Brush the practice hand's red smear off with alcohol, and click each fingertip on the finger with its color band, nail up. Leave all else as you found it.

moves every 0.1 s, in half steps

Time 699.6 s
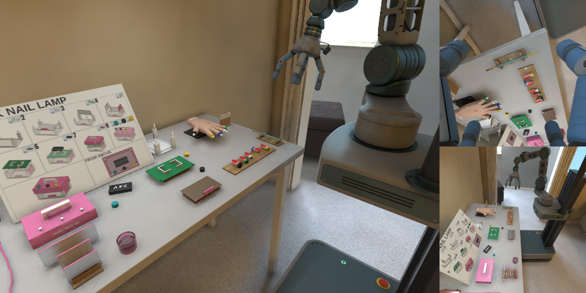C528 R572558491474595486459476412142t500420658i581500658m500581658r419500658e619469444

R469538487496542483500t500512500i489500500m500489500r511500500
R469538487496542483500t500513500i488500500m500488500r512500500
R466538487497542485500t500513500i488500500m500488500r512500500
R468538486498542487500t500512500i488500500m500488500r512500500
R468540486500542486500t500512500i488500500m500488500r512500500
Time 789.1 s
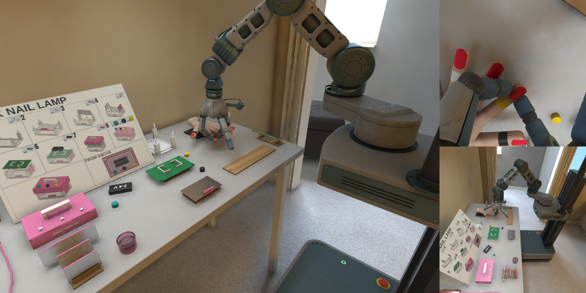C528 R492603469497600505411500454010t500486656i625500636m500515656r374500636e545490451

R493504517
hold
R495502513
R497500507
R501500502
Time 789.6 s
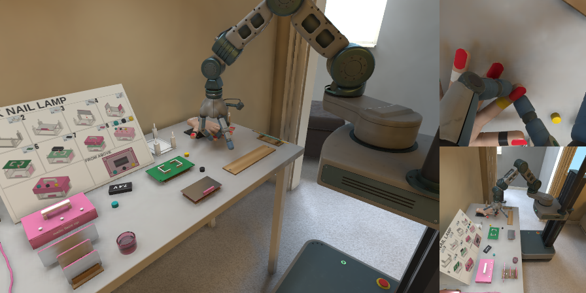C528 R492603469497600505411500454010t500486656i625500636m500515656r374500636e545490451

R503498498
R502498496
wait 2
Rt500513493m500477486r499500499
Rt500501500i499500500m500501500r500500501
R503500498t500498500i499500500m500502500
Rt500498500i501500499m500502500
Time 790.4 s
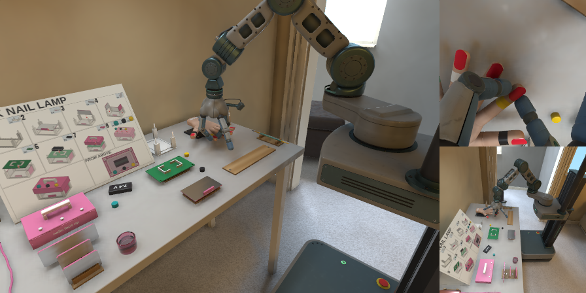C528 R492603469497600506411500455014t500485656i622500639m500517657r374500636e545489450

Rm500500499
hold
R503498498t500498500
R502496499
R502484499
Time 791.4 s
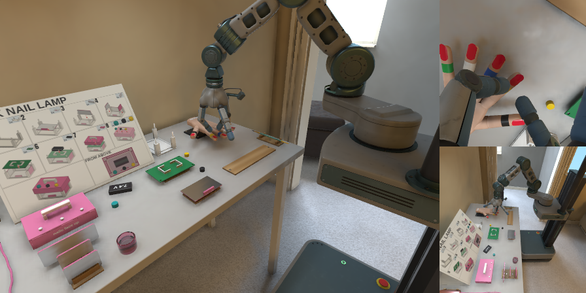C528 R492593468497600506411500455018t500481657i625500637m500519657r374500637e550485449

R500496500r501500501
Rr501500501
hold
R500494500t500487500m500513500
R500484500t500475500m500525500
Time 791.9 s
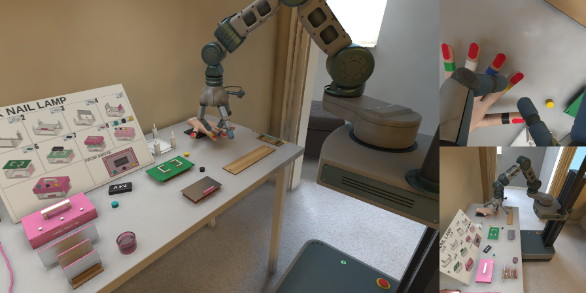C528 R492592468497600506411500455025t500477657i624500638m500522657r376500638e550484449

R508470497t500466500m500534500
R518456495499500498500t500472500m500530500
R535448491496500498500
R553448485495500496500
R563450483495500496500
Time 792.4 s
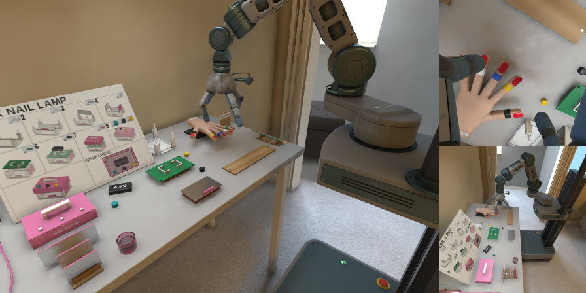C528 R501580466498600503411500455099t500441657i624500638m500559657r376500638e560478447

R565454482495500496500
R557462485495500496500
R545472488496500498500
R526484492496500498500
R511494495
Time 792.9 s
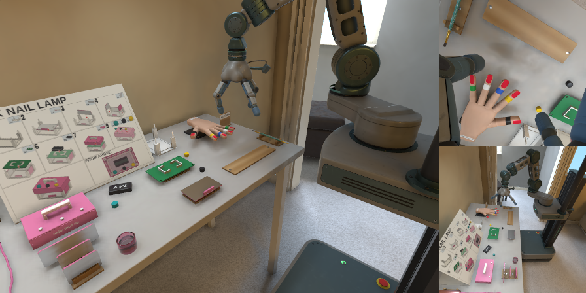C528 R512572462500600500411500455100t500440657i624500638m500560657r376500638e574472445

hold
hold
hold
hold
hold
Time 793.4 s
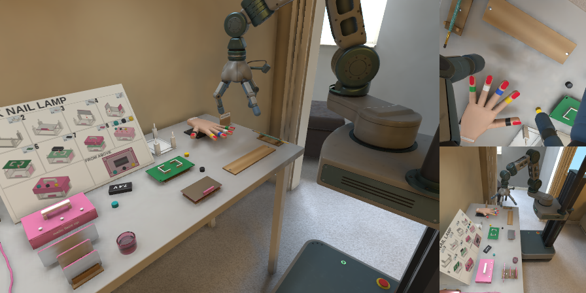C528 R512572462500600500411500455100t500440657i624500638m500560657r376500638e574472445

hold
hold
hold
hold
hold
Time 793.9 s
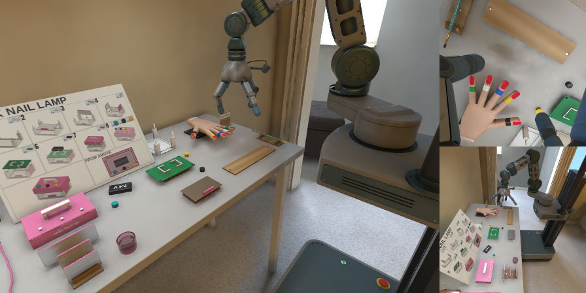C528 R512572462500600500411500455100t500440657i624500638m500560657r376500638e573472445

done
